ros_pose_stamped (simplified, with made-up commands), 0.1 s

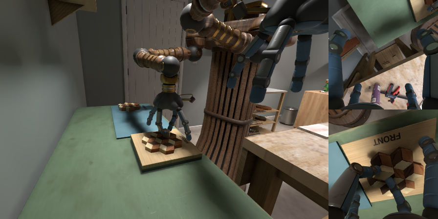R 619 134 80, 0 1 -100, 96 27 0, 23, tips 0 -21 178, 116 0 177, 0 22 178, -116 0 177. L 633 529 334, 0 0 -100, 0 -100 0, 195, tips 0 110 179, 110 0 179, 0 -110 179, -110 0 179. Base. Camera 1018 635 377, -58 -76 -30, -80 59 4
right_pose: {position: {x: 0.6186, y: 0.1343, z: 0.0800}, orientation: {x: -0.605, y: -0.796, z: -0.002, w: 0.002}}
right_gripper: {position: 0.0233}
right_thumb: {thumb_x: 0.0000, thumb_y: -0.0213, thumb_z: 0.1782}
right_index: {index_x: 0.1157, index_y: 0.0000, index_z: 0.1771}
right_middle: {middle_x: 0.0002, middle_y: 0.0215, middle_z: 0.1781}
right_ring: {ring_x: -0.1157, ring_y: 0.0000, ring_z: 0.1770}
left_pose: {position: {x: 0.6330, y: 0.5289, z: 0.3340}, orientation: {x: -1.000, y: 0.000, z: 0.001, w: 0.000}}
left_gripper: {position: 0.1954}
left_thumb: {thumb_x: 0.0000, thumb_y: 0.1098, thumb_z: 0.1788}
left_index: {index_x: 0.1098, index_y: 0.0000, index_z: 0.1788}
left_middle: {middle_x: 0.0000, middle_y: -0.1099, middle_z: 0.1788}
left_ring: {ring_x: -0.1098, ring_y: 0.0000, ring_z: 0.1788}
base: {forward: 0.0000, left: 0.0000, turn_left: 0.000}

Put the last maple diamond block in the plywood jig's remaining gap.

right_pose: {position: {x: 0.6187, y: 0.1353, z: 0.0751}, orientation: {x: -0.605, y: -0.796, z: -0.002, w: 0.002}}
right_gripper: {position: 0.0088}
right_thumb: {thumb_x: 0.0000, thumb_y: -0.0097, thumb_z: 0.1723}
right_index: {index_x: 0.1153, index_y: 0.0000, index_z: 0.1773}
right_middle: {middle_x: 0.0001, middle_y: 0.0063, middle_z: 0.1697}
right_ring: {ring_x: -0.1154, ring_y: 0.0000, ring_z: 0.1771}
left_pose: {position: {x: 0.6329, y: 0.5292, z: 0.3340}, orientation: {x: -1.000, y: 0.000, z: 0.001, w: 0.001}}
